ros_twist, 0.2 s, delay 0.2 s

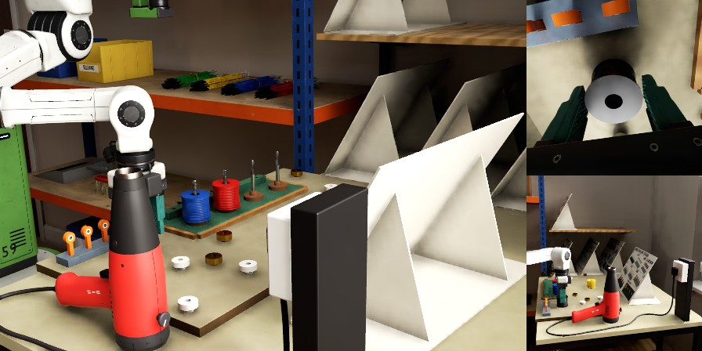R 733 -164 57, 0 0 -100, 1 100 0, 63. Base. Camera 1597 -908 484, -59 76 -28, 79 61 -3

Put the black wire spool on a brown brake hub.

twist: {linear: {x: 0.001, y: -0.001, z: 0.016}, angular: {x: 0.00, y: 0.00, z: 0.00}}
gripper: {position: 0.046}
cmd_vel: {linear: {x: 0.000, y: 0.000}, angular: {z: 0.00}}
